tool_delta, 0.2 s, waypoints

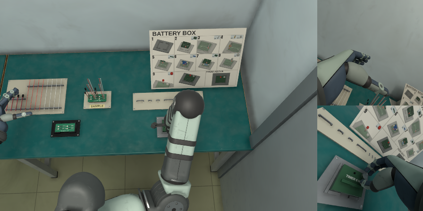R 79 1229 467, -1 100 0, 29 0 96, 21, tips 13 23 104, 20 56 105, 5 56 105, -8 34 55. L -454 892 402, 80 9 59, 58 13 -80, 81, tips 13 10 103, 18 -89 104, 3 -89 105, -11 -90 102. Base. Camera 1279, 0 92 40, 100 0 0

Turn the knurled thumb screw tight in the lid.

R499500501500500466501t500500500i500500500m500500500r500500500 L500501501500500500500 B500500500
